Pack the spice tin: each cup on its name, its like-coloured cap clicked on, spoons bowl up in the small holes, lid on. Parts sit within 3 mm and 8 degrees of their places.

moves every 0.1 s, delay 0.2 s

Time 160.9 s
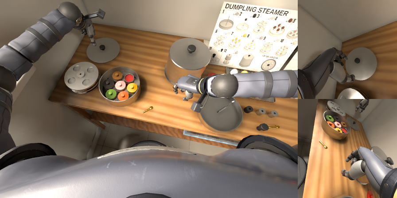C565 R541634317501600500434500575017t515524624i515570626m506543574r490540566l479539560e630554275 L429624394500600500521500402039t515490624i515416625m506457574r490460566l479461559e394574300 E498566

R554500515500515500500
R551500523500515499500
R546500530500515499500
R539500539500515500500
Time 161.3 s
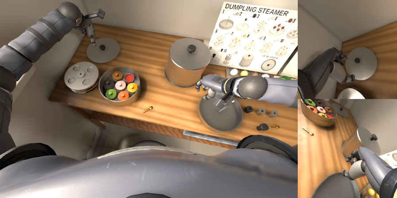C565 R565634321500600499452501588017t515524624i515570626m506543574r490540566l479539560e636549258 L429624394500600500521500402039t515490624i515416625m506457574r490460566l479461559e394574300 E498566

R533500545500515500500
R527501549500514499500e494501527
R524505550500514499500e492501531
R521511548501512499500e490504532 L500500500
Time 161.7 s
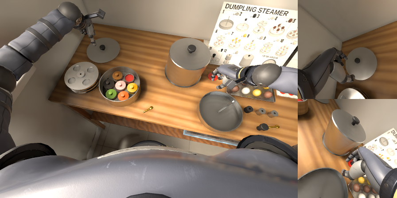C565 R581634338500600499472501596017t515524624i515570626m506543574r490540566l479539560e635549263 L429624394500600500521500402039t515490624i515416625m506457574r490460566l479461559e394574300 E498566

R518518540501508500500e489506530
R511522524501504500500
R505522509
R501515501
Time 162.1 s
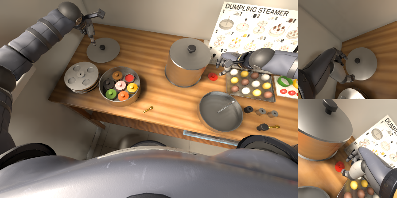C565 R590639357500600499487501599017t515524624i515570626m506543574r490540566l479539560e631551275 L429624394500600500521500402039t515490624i515416625m506457574r490460566l479461559e394574299 E498566

hold
hold
hold
R500507500
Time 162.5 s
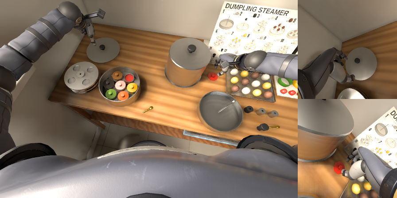C565 R590644358500600500487500599017t515524624i515570626m506543574r490540566l479539560e630552277 L429623394500600500521500402039t515490624i515416625m506457574r490460566l479461559e394574300 E498566

R500514500
R500519500
R500519500
R500517500
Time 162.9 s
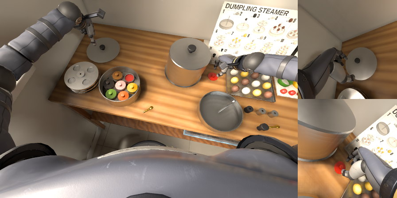C565 R591648358500600500487500599017t515524624i515570626m506543574r490540566l479539560e629555278 L429623394500600500521500402039t515490624i515416625m506457574r490460566l479461559e394574300 E498566

R499513500t500504500i500495500
R500507500t500505500i500494500
R500503500i500494500
Rt499504500i500494500
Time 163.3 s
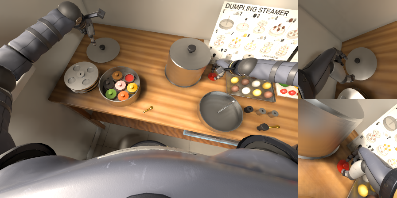C565 R590655358500600499487501599015t515526624i515568626m506543574r490540566l479539560e627558280 L429623394500600500521500402039t515490624i515416625m506457574r490460566l479461559e394574300 E498566

Rt499504500i500494500
R500500500t500504500i501494500
Rt500505500i501493500
R500498500t501504499i501494498
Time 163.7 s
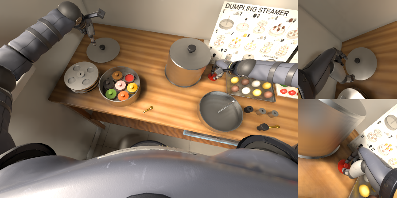C565 R590655358500600500487500599007t515531625i515561626m506544574r490540566l479539560e627558280 L429623394500600500521500402039t515490624i515416625m506457574r490460566l479461559e394574300 E498566

R500489499t501511496i501488495m500500498r500500498l500500498
R500477500t502517494i503483493m500500497r500500497l501500497
R500462500500499500500t502518494
R500451500t502518494i503484494m500500497r500500497l501501497
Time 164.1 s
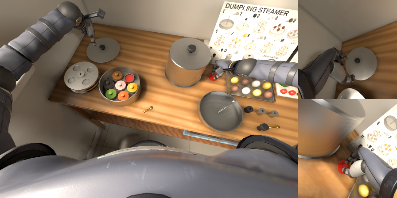C565 R590652358500600500487500599005t515531624i516558625m506544573r490540565l478539559e628556278 L429623394500600500521500402039t515490624i515416625m506457574r490460566l479461559e394574299 E498566

R499445500500498500500m500500497r500500497e509478484
R498444500m500500497l500500498e508478485
R496445500499498500500m500500497r500500497l500500498
R492446500
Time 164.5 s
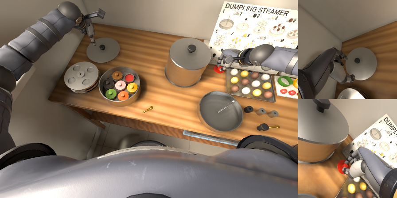C565 R590631358501600500485500599004t515532624i517558626m506544569r490540561l479540555e632547272 L429623394500600500521500402039t515490624i515416625m506457574r490460566l479461559e394574300 E498566

R484448499500498500500m500500497r500501497l500501498
R475452499
R464460498500498500500m500500497l500501498
R456468498
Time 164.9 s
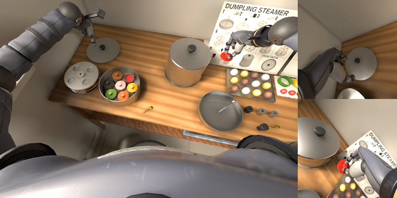C565 R585608358501600500483500599004t515532624i517558626m506544566r490541558l479540553e633542269 L429623394500600500521500402039t515490624i515416625m506457574r490460566l479461559e394574300 E498566

R450478498499499500500m500501498r500501499l500501498e488488528
R447486497499499500500
R445493497500498500500
R445498497500498500500m500500499r499501499
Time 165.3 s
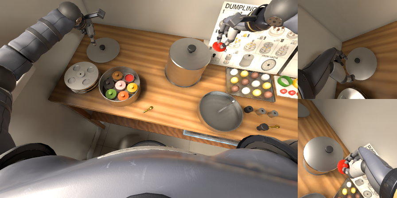C565 R566596357501600499481501598005t515532624i517558626m506545564r490541557l478542551e628538280 L429623394500600500521500402039t515490624i515416625m506457574r490460566l479461559e394574300 E498566

R445500496500498500500e474493538
R445500496e469493539
R444500496500499501500e465494538
R444501496500498501500e460497537
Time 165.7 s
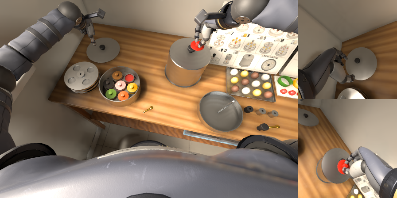C565 R545595356501600499479501598005t515532624i517558626m506545563r490542556l478542551e620536293 L429623394500600500521500402039t515490624i515416625m506457574r490460566l479461559e394574300 E498566

R444500497500498500500e457495535
R444500497500498500500
R445500496
R445502496500499500500
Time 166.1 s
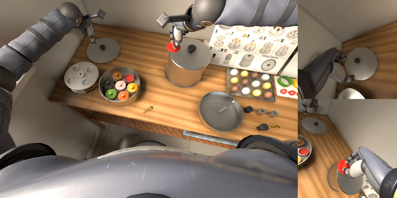C565 R518595354501600499476501597005t515532624i517558626m506545563r490542556l478542551e599533312 L429624394500600500521500402039t515490624i515416625m506457574r490460566l479461559e394574300 E498566

R446507496500498500500e450503522
R447513496t503518495r500501500e451504518
R451521496501498501500
R456530497
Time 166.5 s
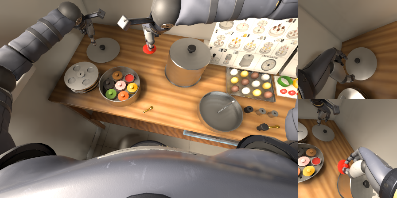C565 R494597353501600499474501597005t515532624i517558626m506545563r490542556l478542551e577535322 L429623394500600500521500402039t515490624i515416625m506457574r490460566l479461559e394574300 E498566

R465539498500499500500
R474546498500498500500e470528504 Le500500500
R484552498e478528501
R492553499
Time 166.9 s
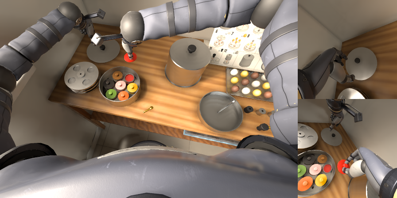C565 R477612352501600499472501596005t515532625i517558626m506545563r490543556l478542551e561545326 L429624394500600500521500402039t515490624i515416625m506457574r490460566l479461559e394574300 E498566

R498550499500499500500
R500544499500498500500
R501533500
R501522500e498513497
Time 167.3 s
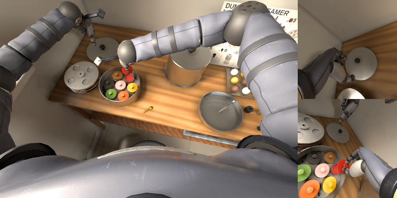C565 R473633351502600499470502595005t515532625i517558626m506545563r490543556l478542551e556558325 L429623394500600500521500402039t515490624i515416625m506457574r490460566l479461559e394574300 E498566

R500511500e498504499
R500504499
hold
hold
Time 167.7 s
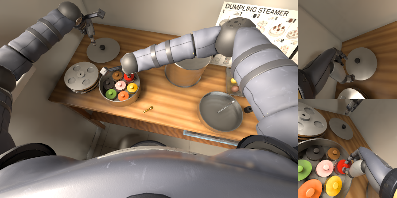C565 R473642351501600499469501595005t515532625i517558626m506545563r490543556l478542551e555562324 L429623394500600500521500402039t515490624i515416625m506457574r490460566l479461559e394574300 E498566

hold
hold
R500502500
R500505500
R500508500
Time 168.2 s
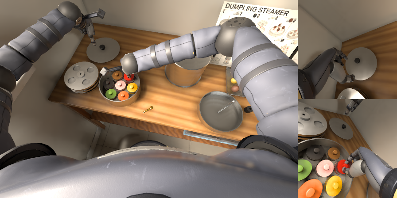C565 R473642352501600499469501595005t515532625i517558626m506545563r490543556l478542551e555562324 L429623394500600500521500402039t515490624i515416625m506457574r490460566l479461559e394574300 E498566

R500509500
R500509500
R500507500
R501507500
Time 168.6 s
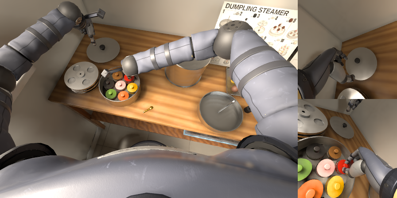C565 R473645352501600499469501595005t515532625i517558625m506545563r490543556l478542551e555564323 L429623394500600500521500402039t515490624i515416625m506457574r490460566l479461559e394574300 E498566

R501509500500500500500
R501509500t504518494
hold
hold
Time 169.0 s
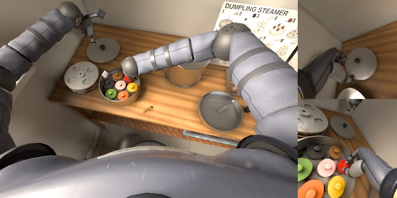C565 R473646352500600500469500595005t515532625i517558625m506545563r490543556l478542551e554565324 L429623395500600500521500402039t515490624i515416625m506457574r490460566l479461559e394574300 E498566

R501503500t502509498i501492498
R501499500t500501500i500501500
R500497500t500498500i500501500
R501495500t500497500i500502500
R501485500t500497500i500503500e501487503
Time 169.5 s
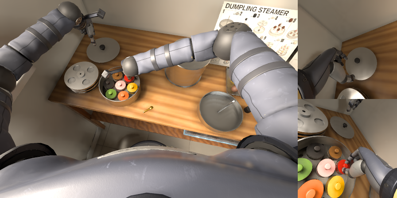C565 R473645351501600499469501595007t516530625i516560626m506545563r490543556l478542551e555564323 L429623394500600500521500402039t515490624i515416625m506457574r490460566l479461559e394574299 E498566

R503475499t500494500i499508500m500500502r500499502l500499501
R511472495t500497500m500497504r500500504l501497503
R520476492m500500506r500499504l500499504
R522483493m500498506r500497504l500499503
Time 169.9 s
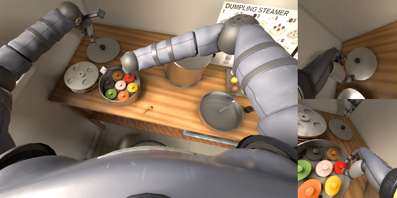C565 R475637351501600500469501595015t515525625i516566626m506544564r490542558l478541552e558558325 L429623394500600500521500402039t515490624i515416625m506457574r490460566l479461559e394574300 E498566

R518491494m500502505r500497504l501499506
R510497496m500500505r500499504
Rr500500504
Rm500500502r500500502
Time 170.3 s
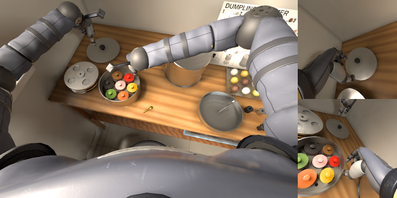C565 R482632348501600500469500595016t515525625i516568626m506544571r490540563l479539558e566555324 L429623394500600500521500402039t515490624i515416625m506457574r490460566l479461559e394574300 E498566

Rm500500502r500500502
hold
Rt499497501i499505501
Rt499485502i499517502
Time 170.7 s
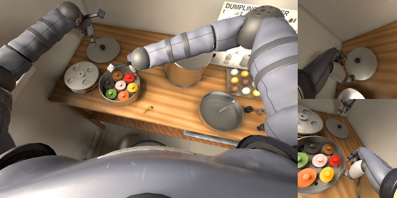C565 R483632348501600500469501595016t515525625i516568626m506543574r490540566l479539559e566555324 L429623394500600500521500402039t515490624i515416625m506457574r490460566l479461559e394574300 E498566

Rt499472501i499529500
Rt500468498i500531497
Rt501476496i501521496
hold
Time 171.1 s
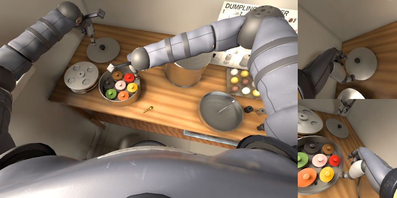C565 R482632348501600500469501595054t514500626i514596627m506544574r490540566l479539559e566555324 L429623394500600500521500402039t515490624i515416625m506457574r490460566l479461559e394574300 E498566

hold
hold
R501490500500504500500t500508501i500496501e498493501
R502478500500508500500t500515501i500489502e498485502
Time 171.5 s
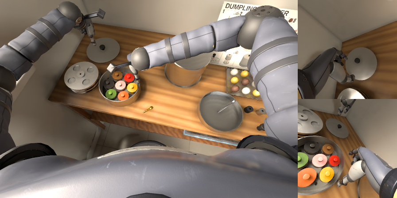C565 R482632348501600500469501595071t515488623i515605624m506544574r490540566l479539559e566555324 L429623394500600500521500402039t515490624i515416625m506457574r490460566l479461559e394574300 E498566

R507466499500513500500t500516498i500489501
R515460497500517500500t500513493i500487496
R525459496500519500500t500512486i500489491
R535465494500519500500t500510485i500487483e520480498
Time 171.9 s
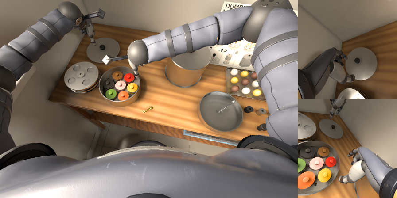C565 R486619348501600500487501599047t516506622i515592625m506544574r490540566l479539559e567549325 L429624394500600500521500402039t515490624i515416625m506457574r490460566l479461559e394574300 E498566

R542473493500519499500t501512489i501489486e524482495 Le500500500
R546481493500520499500t501512494i501490491e529489493
R548488492500520500500i501490498e531494491 Le499498501
R550493492500519500500t501511499i501489499e531495489
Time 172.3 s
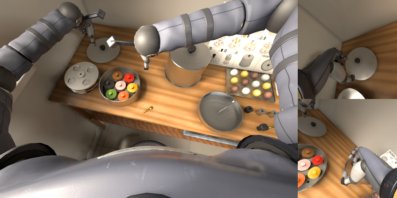C565 R502607345500600500516500599025t516520607i516576608m506544574r490540566l479539559e578542323 L429623394500600500521500402039t515490624i515416625m506457574r490460566l479461559e394574300 E498566

R551497492499519499500t500499500i500499499 Le500498500
R551500491499520499500t500501499i500498498m500500498r500500498l500501499
R551501491499520499500t500498500i500496500m499500500r500501500l500501500e531501484
R550499492500519499500t500502500i500496501m500500501r500500501e532497481
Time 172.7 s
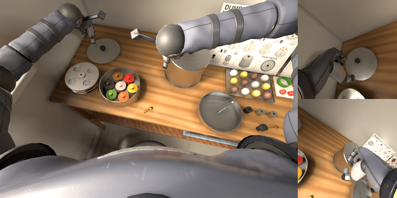C565 R521606342500600499540500592015t517526607i517569607m506544574r490540566l479539559e588541319 L429624394500600500521500402039t515490624i515416625m506457574r490460566l479461559e394573300 E498566

R550500491500519499500t500503500i500496501m500500501r500500501l500500501e534499479
R549499490500519500500t500504500e534502476
R549498489500519500500i500498500e533500474
R549501486500519499500t500501499i500497498m500500499r500500499e530501473
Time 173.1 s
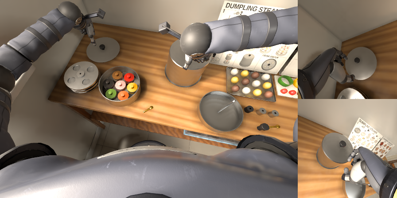C565 R543605338500600500564500577012t517527606i517565608m506543574r490540566l479539559e603541310 L429623394500600500521500402039t515490624i515416625m506457574r490460566l479461559e394574300 E498566

R549500486500520499500t500501500i500499500m500501500r500500499
R548500485500520499500t501501499i501497499m500500499
R547499483500519500500t501504498i501495498m500500498r500500498l500500498
R547499481500519500500t500500501i500500501m500500501r500500501l501500500
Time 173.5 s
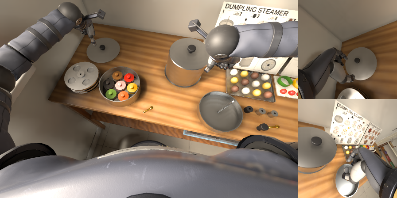C565 R564605332500600500584500555009t517530606i518563607m506544574r490540566l479539560e616542298 L429624394500600500521500402039t515490624i515416625m506457574r490460566l479461559e394574300 E498566

R546499480500519499500i499502501r500500501
R546500479500519499500m500500502l500500501
R545500478500519500500t500499500
R544499477499519500500
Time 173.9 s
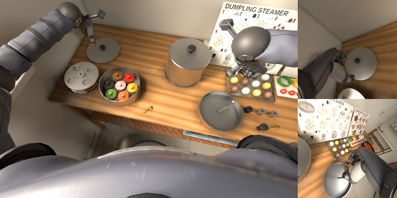C565 R587605322500600500597500525008t517530607i518563608m506544574r490540566l479539559e630544277 L429624394500600500521500402039t515490624i515416625m506457574r490460566l479461559e394574300 E498566

R544499475499519499500
R543500474500519499500
R543500474500520499500
R543499474500520500500
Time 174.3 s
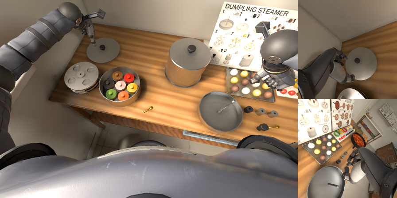C565 R606605311500600499600500497008t517530606i518563608m506544574r490540566l478539560e636545257 L429624394500600500521500402039t515490624i515416625m506457574r490460566l479461559e394574300 E498566

R543500474500519500500e501503457
R542502473500519499500e499504460
R542506474500519499500e498505465
R541511475500519499500e497503470
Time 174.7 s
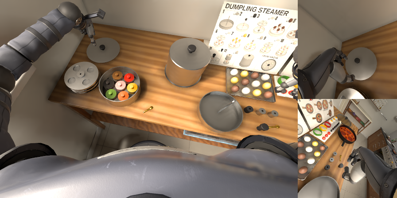C565 R624605300500600499595500468008t517530606i518563608m506544574r490540566l478539560e637545239 L429623394500600500521500402039t515490624i515416625m506457574r490460566l479461559e394574300 E498566

R539519476500519499500e497502477
R535526478500519500500
R529534482500519500500
R523540486500519499500
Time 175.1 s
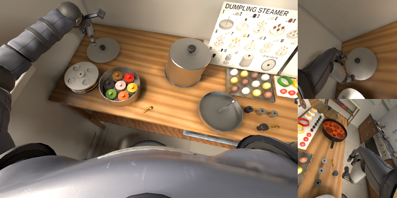C565 R639611291500600500584499445008t517530606i518563608m506544574r490540566l478539560e636547230 L429623394500600500521500402039t515490624i515416625m506457574r490460566l479461559e394574300 E498566

R516545490500519499500
R510548494500519500500
R505548497500519500500
R502545499500518499500
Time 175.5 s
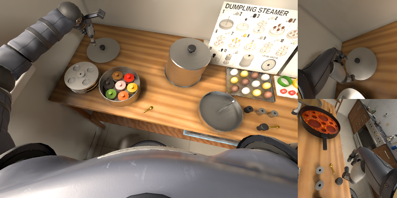C565 R649632285500600499562499422008t517530606i518563608m506544574r490540566l478539560e637546235 L429623394500600500521500402039t515490624i515416625m506457574r490460566l479461559e394574300 E498566

R500536500500512500500
R500526500500507500500
R499513499
R499504499
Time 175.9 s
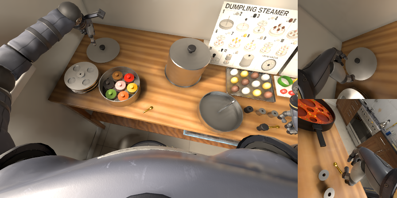C565 R649647284501600499547499412008t517530606i518563608m506544574r490540566l478539560e637547247 L429624394500600500521500402039t515490624i515416625m506457574r490460566l479461559e394574299 E498566

hold
R500499500
hold
hold
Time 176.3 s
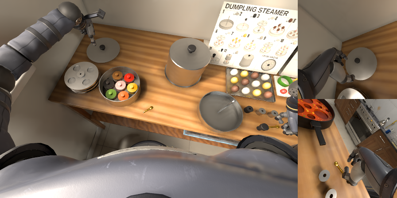C565 R649649284501600499545499411008t517530606i518563608m506544574r490540566l478539560e637547250 L429623394500600500521500402039t515490624i515416625m506457574r490460566l479461559e394574300 E498566

hold
R500499501
hold
hold
hold
